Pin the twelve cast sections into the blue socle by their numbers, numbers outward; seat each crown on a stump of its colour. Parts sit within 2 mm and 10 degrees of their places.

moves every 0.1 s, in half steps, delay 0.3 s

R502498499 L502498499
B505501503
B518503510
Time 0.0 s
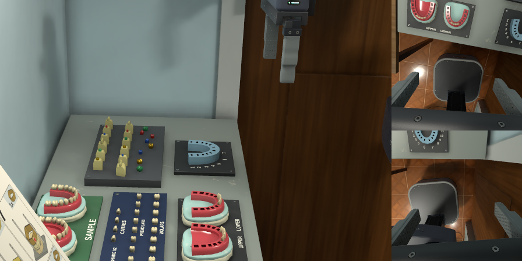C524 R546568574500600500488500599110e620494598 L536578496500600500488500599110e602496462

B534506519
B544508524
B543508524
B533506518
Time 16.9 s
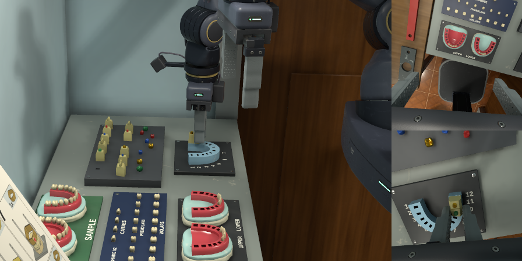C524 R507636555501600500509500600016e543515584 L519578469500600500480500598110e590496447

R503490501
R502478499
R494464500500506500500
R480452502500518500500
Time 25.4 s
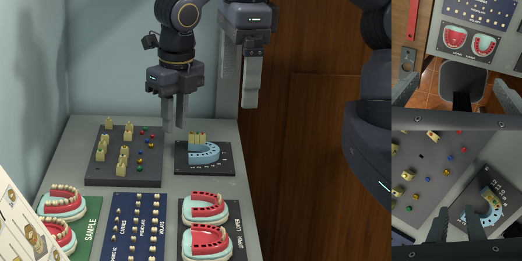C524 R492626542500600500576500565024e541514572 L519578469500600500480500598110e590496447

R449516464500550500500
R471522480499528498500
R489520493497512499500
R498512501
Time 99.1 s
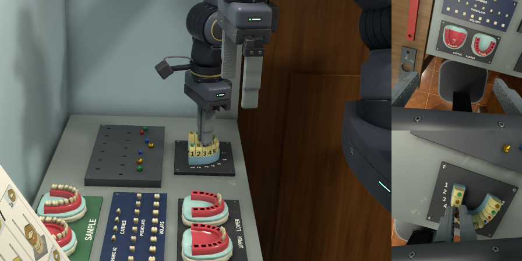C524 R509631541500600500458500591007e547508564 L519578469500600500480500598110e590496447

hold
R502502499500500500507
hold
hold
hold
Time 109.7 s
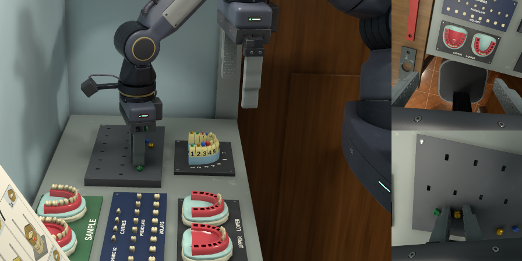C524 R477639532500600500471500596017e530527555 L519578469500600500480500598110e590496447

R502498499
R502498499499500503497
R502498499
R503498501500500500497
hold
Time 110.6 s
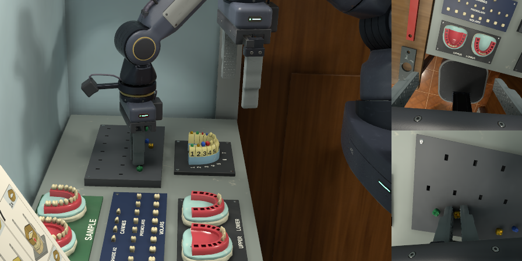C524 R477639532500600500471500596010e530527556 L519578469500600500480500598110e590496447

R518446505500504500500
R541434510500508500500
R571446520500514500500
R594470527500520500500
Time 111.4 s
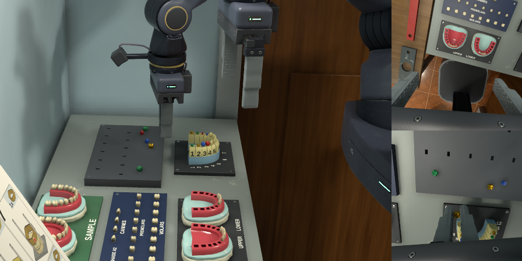C524 R493625536500600500482500598010e541513560 L519578469500600500480500598110e590496447

R518512505
hold
hold
hold
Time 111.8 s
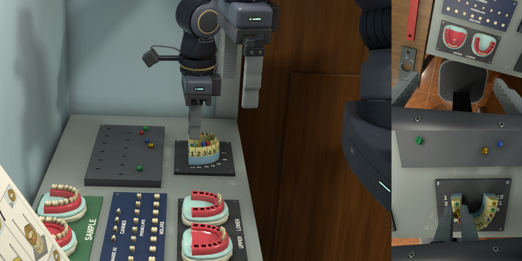C524 R504628539500600500490500600010e547507561 L519578469500600500480500598110e590496447

R502506499
R503516501
R503516501
R503510501
R502508499499500503500
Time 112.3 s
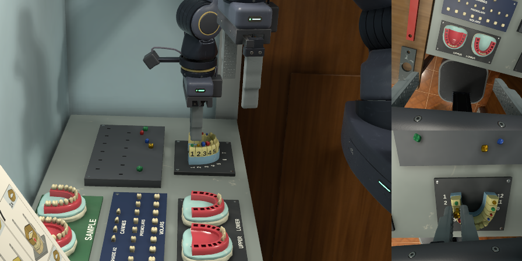C524 R505629539500600500490500600010e547508561 L519578469500600500480500598110e590496447

R502508499
hold
hold
R502502499500500500507
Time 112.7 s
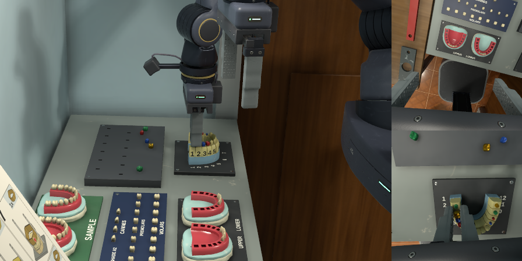C524 R505632540500600500490500600010e545509560 L519578469500600500480500598110e590496447

hold
hold
hold
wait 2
R501490502
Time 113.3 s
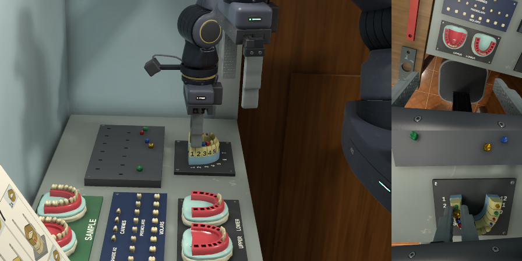C524 R505632539500600500490500600010e545509560 L519578469500600500480500598110e590496447

R501478502
R491474511500486500500
R475478529500464500500
R459486549500444500500
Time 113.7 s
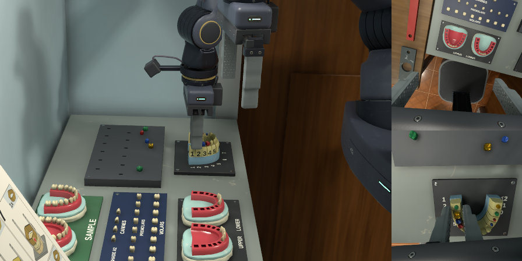C524 R505632540500600500490500600017e545509560 L519578469500600500480500598110e590496447

R452494559500432500500
R445496565500424500500
R443498566500420500500
R443500566501420502500
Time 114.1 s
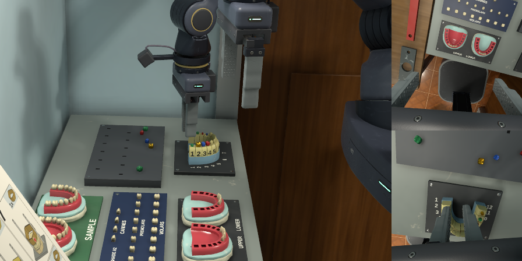C524 R500628545500600500468500595017e546509567 L519578469500600500480500598110e590496447

R443502566501420502500
R448510560500426500500
R455526552500436500500
R470534537501454502500
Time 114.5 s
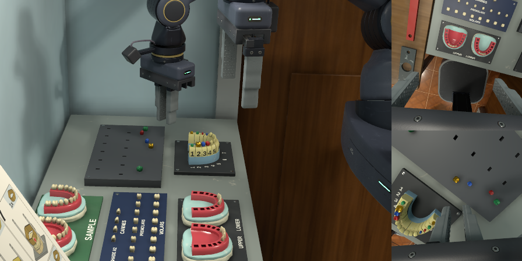C524 R488628559500600500423500564017e541515578 L519578469500600500480500598110e590496447

R485534519501476502500
R495524506501492502500
R502510499500498500500
R501500497
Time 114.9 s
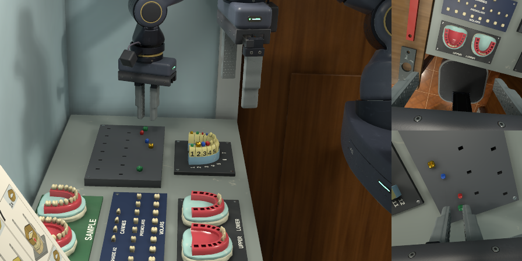C524 R478632570500600500403500523017e537523586 L519578469500600500480500598110e590496447

hold
hold
R502498499
R502500499
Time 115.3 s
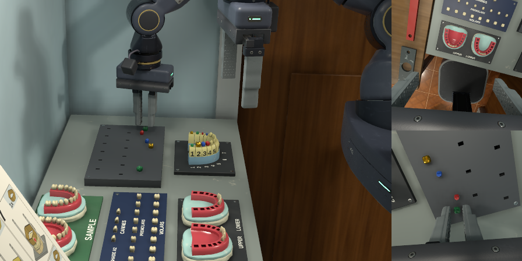C524 R478636570500600500402500519017e535526587 L519578469500600500480500598110e590496447

R502506499
R502512499
R502512499
R502510499501500502497
R502504499501500502496
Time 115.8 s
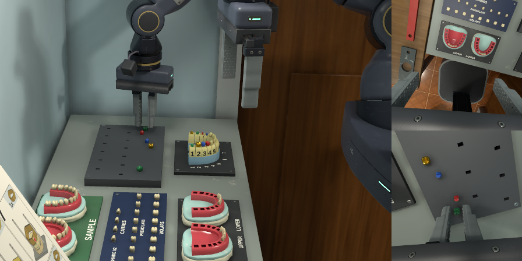C524 R478637570500600500402500520017e535526586 L519578469500600500480500598110e590496447

R503500497
hold
R502498499500500500497
hold
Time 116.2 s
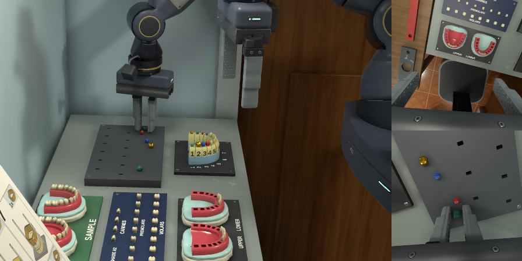C524 R477639570500600500402500520016e534527586 L519578469500600500480500598110e590496447

R502498499500500500497
hold
R502496499
R502484499
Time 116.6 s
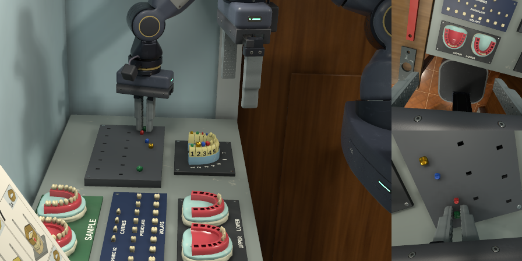C524 R477639570500600500402500520010e534527586 L519578469500600500480500598110e590496447

R503470497500502500500
R512448486500514500500
R523436474500530500500
R536446455500552500500
R547470441500568500500
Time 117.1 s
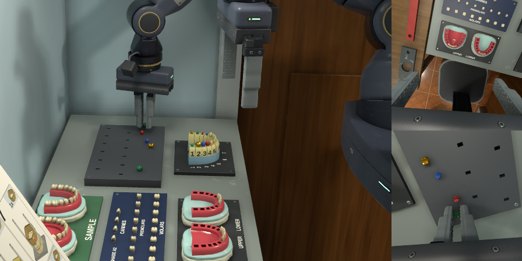C524 R478636570500600500402500520010e535526586 L519578469500600500480500598110e590496447

R552486433500576500500
R553494435499576498500
R553498435499578498500
R551500436500578500500
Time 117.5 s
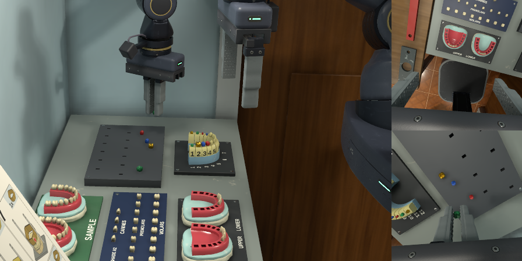C524 R484626562499600500414500552010e541516581 L519578469500600500480500598110e590496447

R546502439500572500500
R542504447500562500500
R532512461500546500500
R520516477500528500500
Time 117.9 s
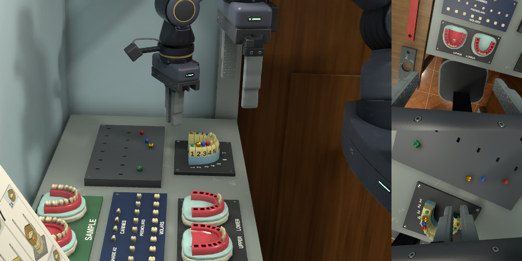C524 R495625548500600500455500589010e545510570 L519578469500600500480500598110e590496447

hold
R503502497
hold
hold
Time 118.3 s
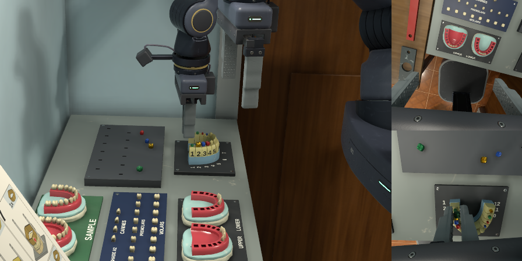C524 R501628540500600500488500599010e546508562 L519578469500600500480500598110e590496447

R503508501
R504516501
R504516501
R504510499
R502508499
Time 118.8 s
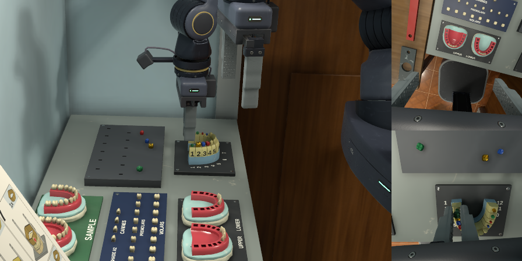C524 R501629539500600500489500599010e545509561 L519578469500600500480500598110e590496447

R502506499
hold
hold
R502502499500502500504
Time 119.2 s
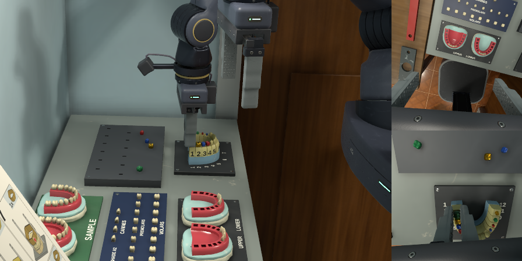C524 R502632539500600500488500599010e544510560 L519578469500600500480500598110e590496447

hold
hold
hold
R501492502
R501478502
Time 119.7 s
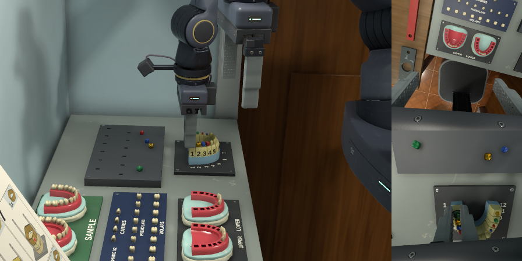C524 R502632539500600500489500599012e544510560 L519578469500600500480500598110e590496447

R485472513500506500500
R461476529500518500500
R434486550500528500500
R417496564500536500500
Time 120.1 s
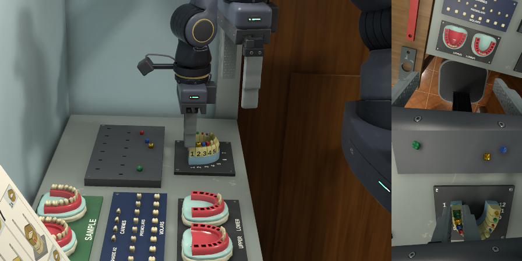C524 R502631539500600500489500599014e544510561 L519578469500600500480500598110e590496447

R419508561500536500500
R432524551500532500500
R454534535501522502500
R479536519501510502500
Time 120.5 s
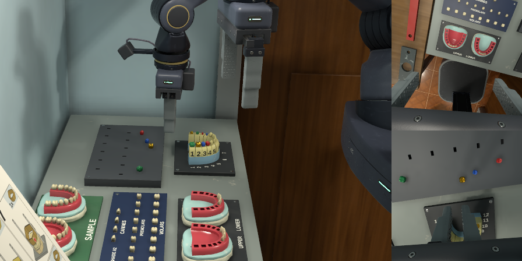C524 R489628548500600500507500600014e541513564 L519578469500600500480500598110e590496447

R494526506
hold
hold
hold
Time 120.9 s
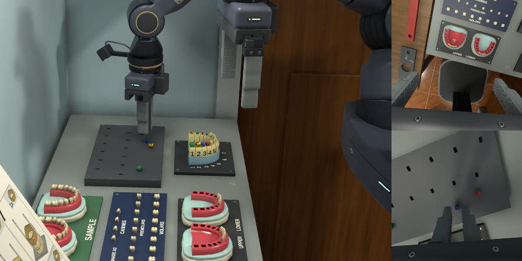C524 R479634556500600500524500597014e534521566 L519578469500600500480500598110e590496447

R502506499500496500500
R501514497500494500500
R501516497
R502510499500498500500
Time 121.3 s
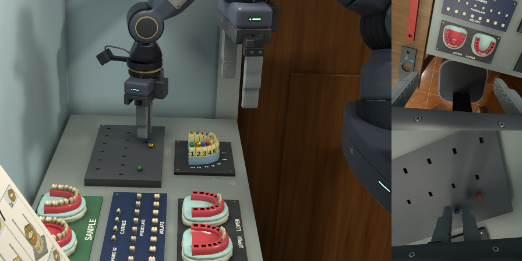C524 R478636556500600500524500597014e533521565 L519578469500600500480500598110e590496447

hold
R502500499
R502498499500500500497
R502498499500500500496
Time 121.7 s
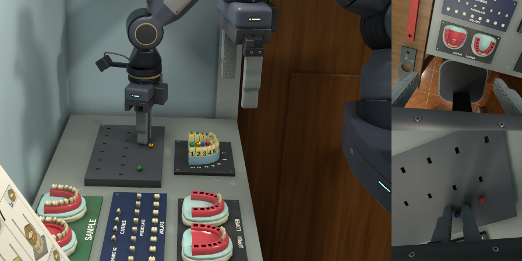C524 R478639556500600500521500598014e532523565 L519578469500600500480500598110e590496447

hold
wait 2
R502498499500500500497
hold
hold
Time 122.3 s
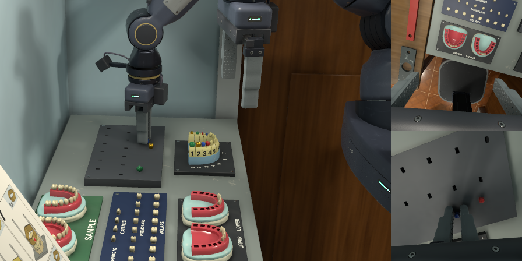C524 R478639556500600500521500598010e532523565 L519578469500600500480500598110e590496447

R502496499
R502484499
R506466500501500502496
R523444499501504502500
R547434496500508500500
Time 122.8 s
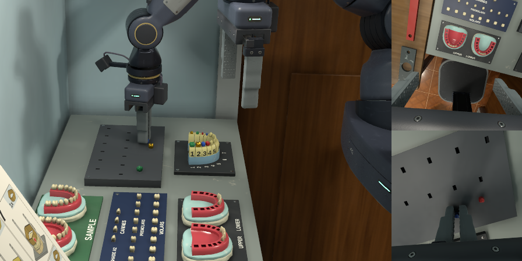C524 R478638556500600500521500598007e532523565 L519578469500600500480500598110e590496447

R577448492500512500508
R602472491500516500500
R606494492499518498500
R600502492499516498500
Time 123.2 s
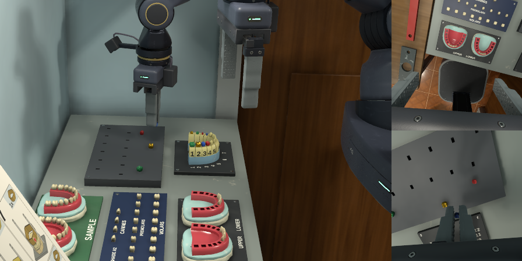C524 R485627556499600500525500597006e539516566 L519578469500600500480500598110e590496447

R570512495500510500500
R541516498500506500500
R518512498
hold
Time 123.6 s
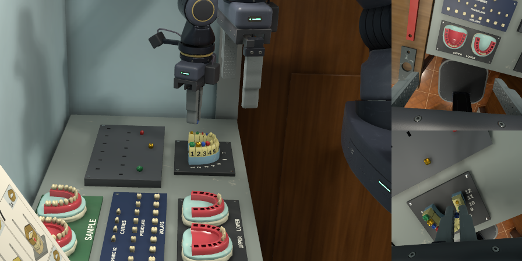C524 R505626554500600500535500594007e550505566 L519578469500600500480500598110e590496447

hold
hold
R503506501
R504514501
R504516499
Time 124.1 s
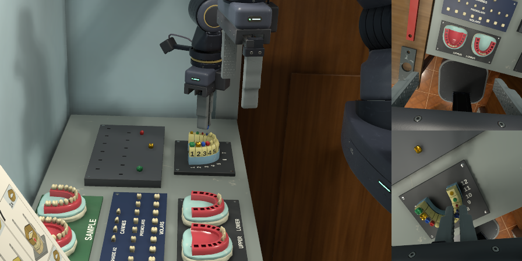C524 R509628554500600500537500593007e551505566 L519578469500600500480500598110e590496447

R502510499
R500508500
R500506500
R502504499
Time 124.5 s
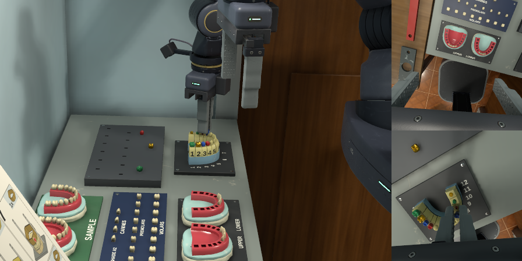C524 R509631554500600500537500593007e550506565 L519578469500600500480500598110e590496447

hold
hold
R502502499500500500510
R502502499500500500507
hold
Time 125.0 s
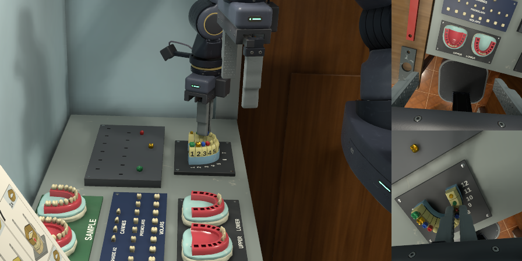C524 R509632554500600500537500593007e549506565 L519578469500600500480500598110e590496447

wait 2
R503498501
R503492501
R503480501
R487474504500498500500
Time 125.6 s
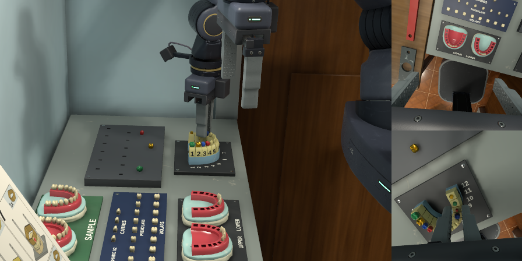C524 R509632554500600500537500593014e548507565 L519578469500600500480500598110e590496447

R461476515500492500500
R433484525500486500500
R414494533500480500500
R405498536500478500500
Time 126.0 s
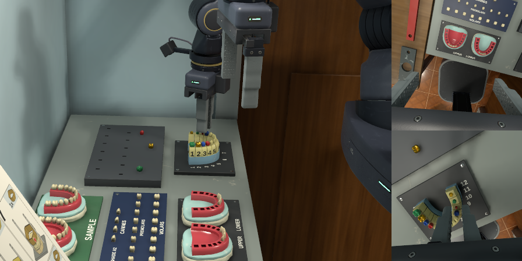C524 R508629554500600500537500593014e550505566 L519578469500600500480500598110e590496447

R401500538500478500500
R412510534500482500500
R431528526501484502500
R453538517501490502500
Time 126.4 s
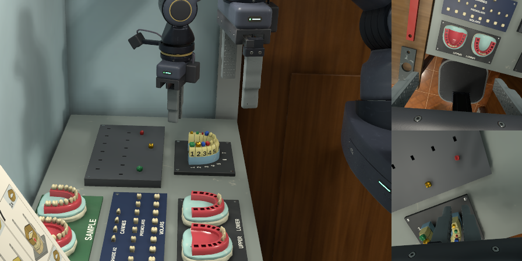C524 R491628560500600500524500597014e543511569 L519578469500600500480500598110e590496447

R477534507
R494522502501498502500
R502510499
hold
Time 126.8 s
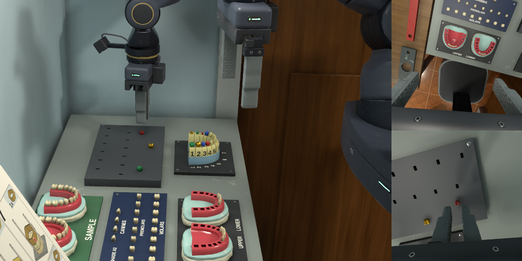C524 R476632566500600500514500599014e534521572 L519578469500600500480500598110e590496447

hold
hold
R502504499500504500500
R502512499500506500500
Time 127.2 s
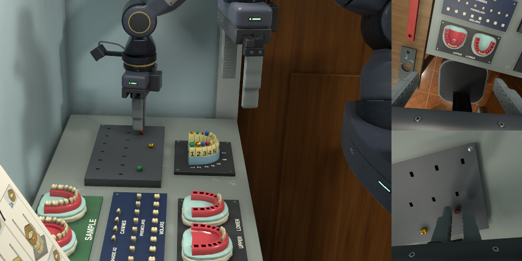C524 R475636566500600500513500599014e532524572 L519578469500600500480500598110e591496447

R502514499
R503510501
hold
R502500499
R499498498500500500497
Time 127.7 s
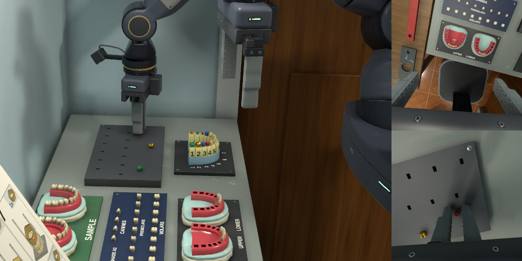C524 R475638566500600500515500599014e531525571 L519578469500600500480500598110e590496447

R499498498500500500496
R502498499
R504498501500500500497
hold
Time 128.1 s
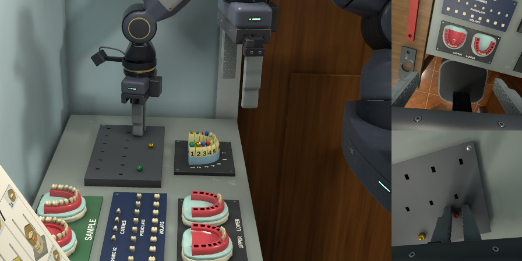C524 R475639566500600500515500599014e531525571 L519578469500600500480500598110e590496447

R502498499
R502496499
R502486499
R504472499500500500496
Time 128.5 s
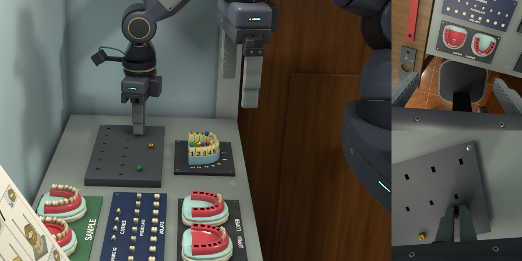C524 R475639566500600500515500599007e531525571 L519578469500600500480500598110e590496447

R511452496
R526440490
R552444479500502500508
R579462471
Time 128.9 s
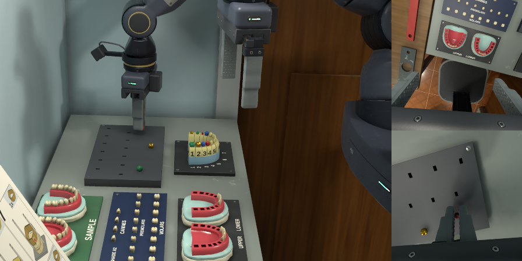C524 R475635566500600500515500599007e532524571 L519578469500600500480500598110e590496447

R594480464500504500500
R597494463
R588502466
R573506473500502500500
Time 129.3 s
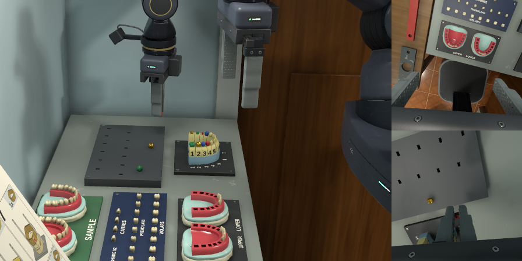C524 R487625562500600500516500599007e541513571 L519578469500600500480500598110e590496447

R553512481
R530514488
R513510496
hold
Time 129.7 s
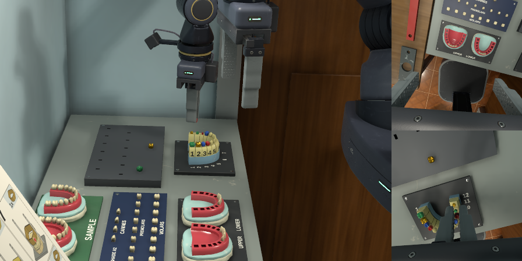C524 R504626555499600500518500598007e550506569 L519578469500600500480500598110e590496447

hold
hold
R502508499
R501516497
R501516497
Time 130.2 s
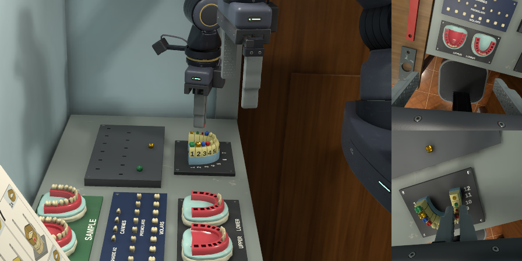C524 R506628554500600500518500598007e550506568 L519578469500600500480500598110e590496447

R502512499
R503508501
R502506499
hold
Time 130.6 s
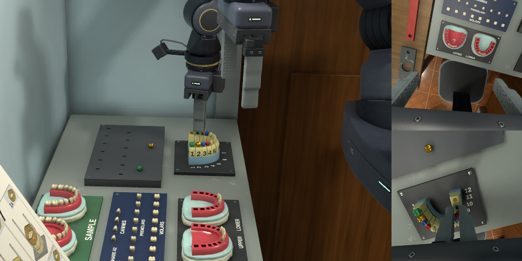C524 R506631554500600500518500598007e548507567 L519578469500600500480500598110e590496447

R502502499
hold
hold
R502502499500500500510
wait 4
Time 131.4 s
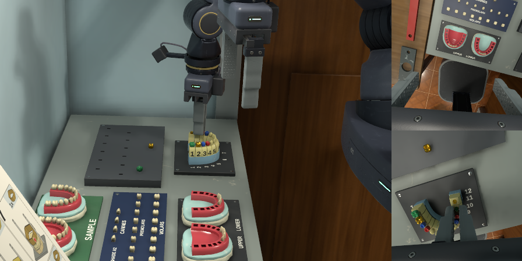C524 R506632554500600500518500598007e547508567 L519578469500600500480500598110e590496447

hold
R502490499
R499478498
R487474485500504500500
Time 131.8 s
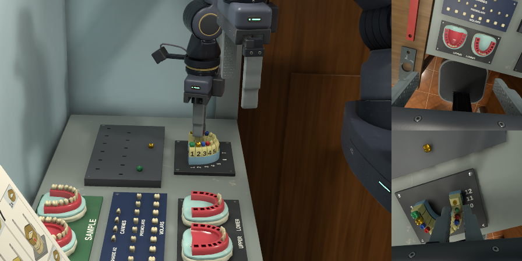C524 R506633554500600500518500598017e547508567 L519578469500600500480500598110e590496447

R466478465500510500500
R444486442500514500500e474520470
R430492425500518500500
R425498421500518500500
